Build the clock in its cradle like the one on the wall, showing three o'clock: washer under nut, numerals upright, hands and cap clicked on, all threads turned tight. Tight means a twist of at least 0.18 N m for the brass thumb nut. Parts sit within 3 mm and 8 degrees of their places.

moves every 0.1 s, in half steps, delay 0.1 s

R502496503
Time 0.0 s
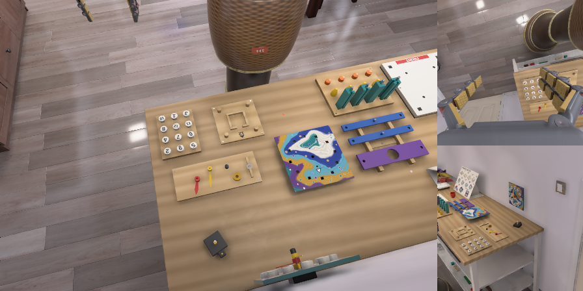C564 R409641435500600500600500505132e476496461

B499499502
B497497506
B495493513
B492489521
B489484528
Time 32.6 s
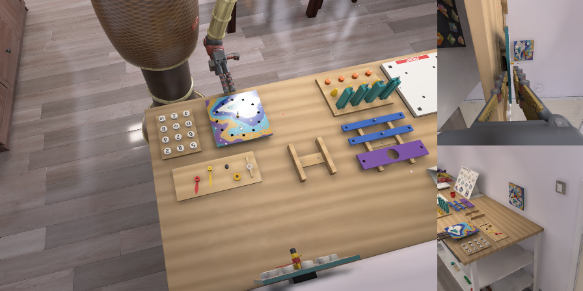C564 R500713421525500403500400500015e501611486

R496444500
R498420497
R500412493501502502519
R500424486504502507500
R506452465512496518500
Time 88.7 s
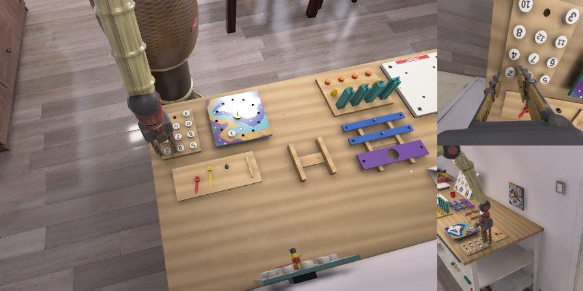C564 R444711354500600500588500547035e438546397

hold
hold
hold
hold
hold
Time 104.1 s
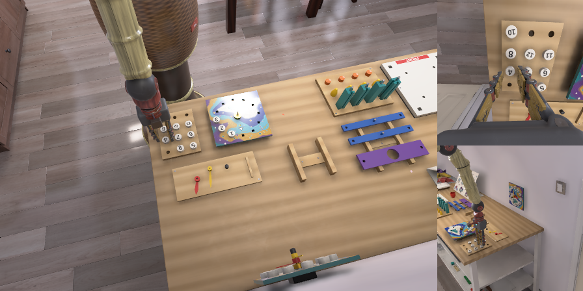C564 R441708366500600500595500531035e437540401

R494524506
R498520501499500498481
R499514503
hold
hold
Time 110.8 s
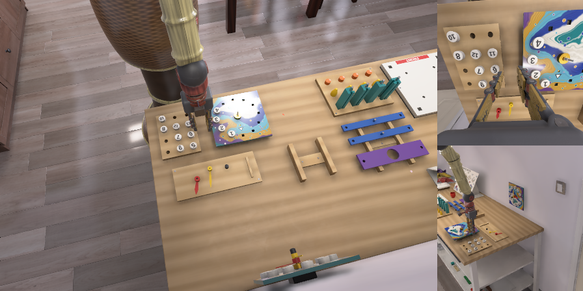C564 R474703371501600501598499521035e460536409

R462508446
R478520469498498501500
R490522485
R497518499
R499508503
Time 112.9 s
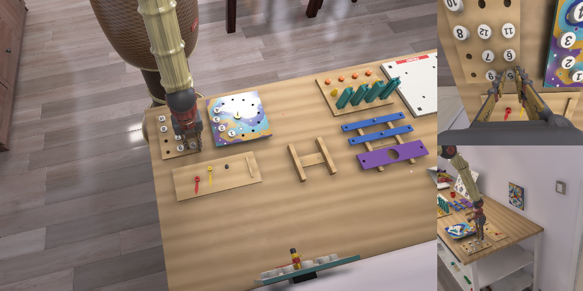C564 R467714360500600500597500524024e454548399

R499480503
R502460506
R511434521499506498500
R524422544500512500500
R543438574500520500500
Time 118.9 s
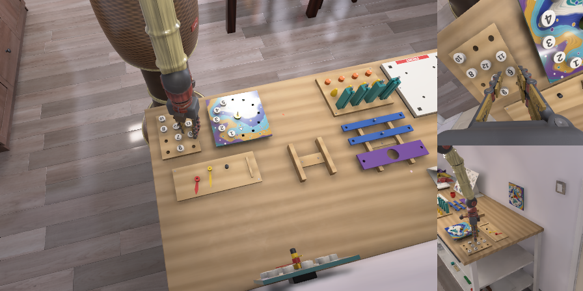C564 R464708371500600500597500477035e453540405

hold
R499508503
R499518503
R499524503
R500520500500500500481
R499512503
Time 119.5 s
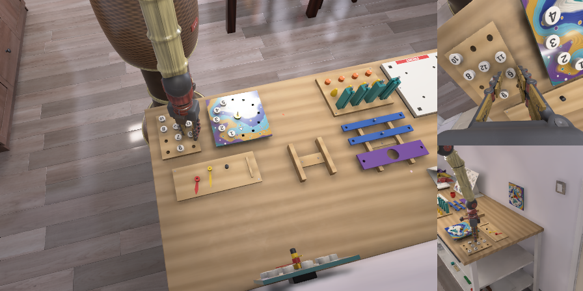C564 R464712371500600500597500477035e453543403

hold
hold
hold
hold
hold
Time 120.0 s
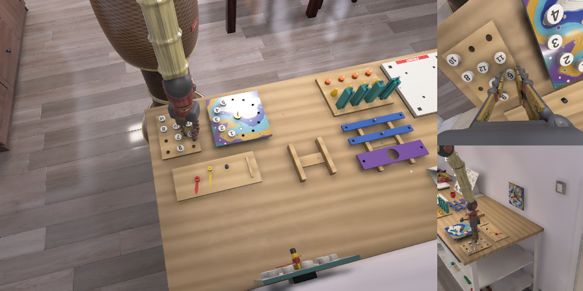C564 R464714371500600500597500477025e454545403

hold
hold
R498496501500500500490
R499494503
R499478503
R503460508
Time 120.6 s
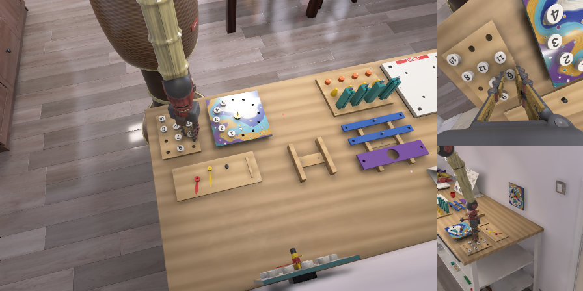C564 R464713371500600500597500477024e454545403

R517434520499502498500
R537424538500506500500
R565438563500508500500
R585466583501510502500
R600490595500512500500
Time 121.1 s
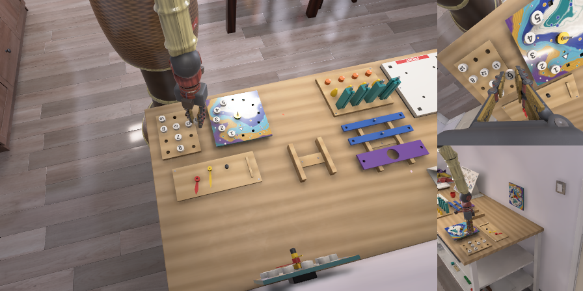C564 R473699380500600499596500473024e457532411

R604496597502512499500
R602500598502512499500
R596498593501512497500
R579504578501510497500
R555512560503508498500
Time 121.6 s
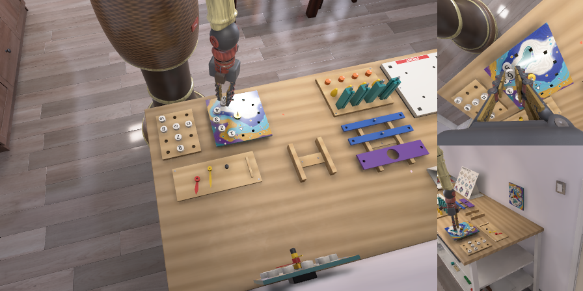C564 R498699403499600499593500464024e477529425

R529522534
R511526514
R502522503
R498512501499502498500
hold
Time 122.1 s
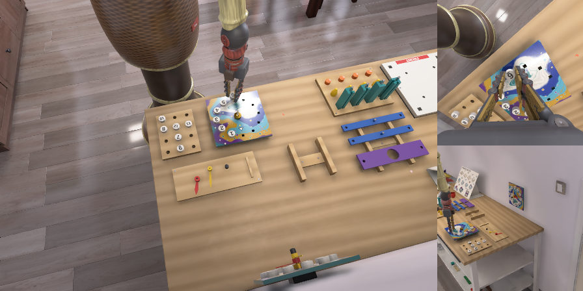C564 R504704408500600500592500461024e484534428

hold
hold
hold
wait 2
R499496503
hold
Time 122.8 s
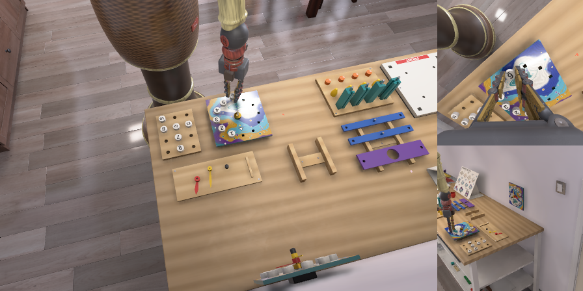C564 R504705408500600500592500461024e484534428

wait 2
R498500501
R500504500500502500500
R498508501
R499510503
R499510503
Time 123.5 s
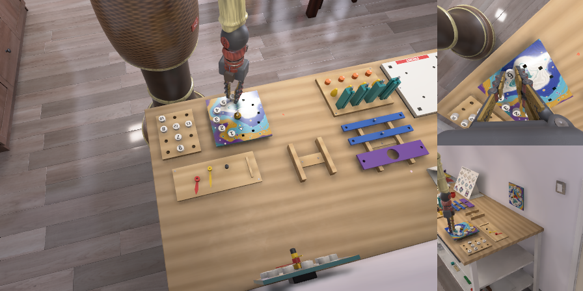C564 R504706408500600500592500460024e485535428

R499510503
hold
R498500501
hold
hold
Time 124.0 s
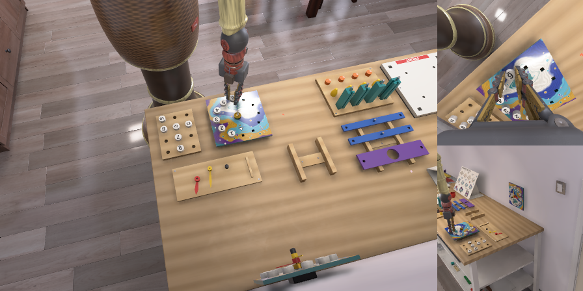C564 R504708408500600500592500460024e485537427

hold
R499496503500500500510
R499496503500500500508
hold
hold
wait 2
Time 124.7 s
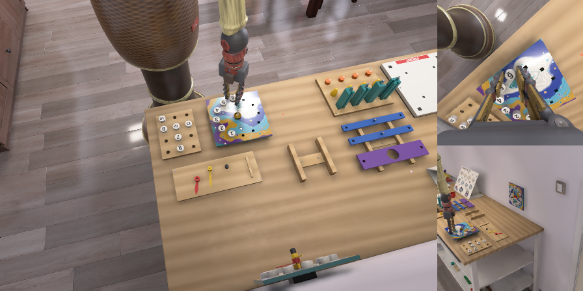C564 R504708408500600500592500460032e485537427

R498488501500500500503
R498474501
R490466495500494500500
R476472485500486500500
R450484468500474500500
R425492444500460500500
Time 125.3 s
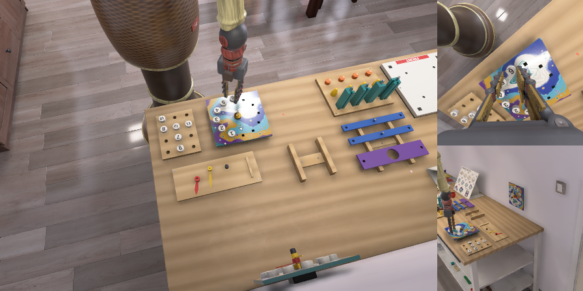C564 R502703407500600500593500464032e482533427

R403496427500446500500
R392498418498440501500
R388498415498436501500
R386498416498436501500
R387496418498436501500
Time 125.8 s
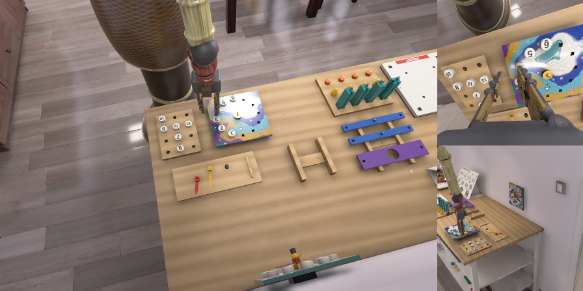C564 R479703389501600500600499507035e465533415

R391496420498438501500
R407500429497446502500
R427508447498458504500
R455516467499474503500
R479524485499486503500
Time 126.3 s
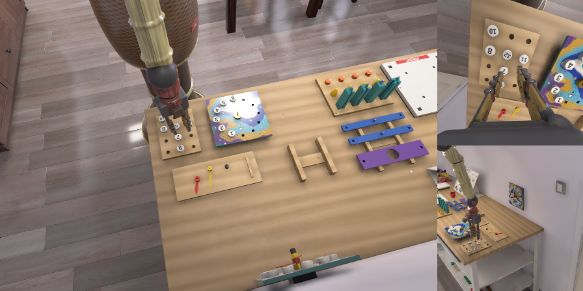C564 R455704371501600500585499553035e446536405

R493522497498496501500
R499514503
hold
hold
R497498502
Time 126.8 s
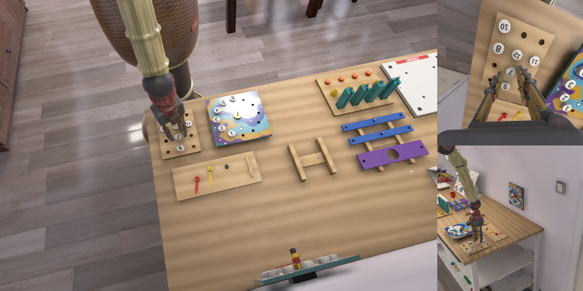C564 R452708368500600500582500558035e445540403

hold
hold
R499506503
R500516504
R500522504
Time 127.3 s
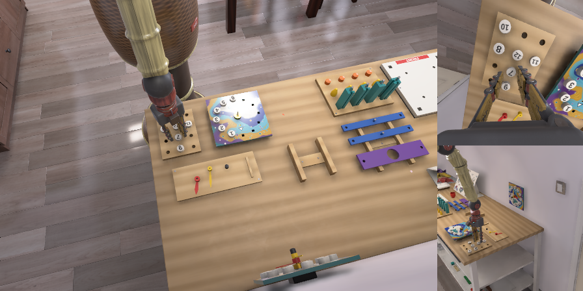C564 R452709368500600500582500557035e444541402

R501520502500500500481
hold
R498502504
hold
hold
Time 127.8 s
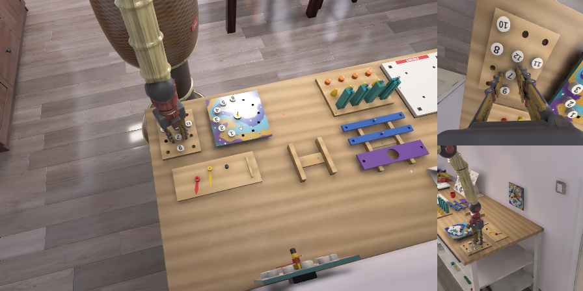C564 R452713368500600500582500558031e445545401

hold
R499498503
hold
R499494503
R499482503
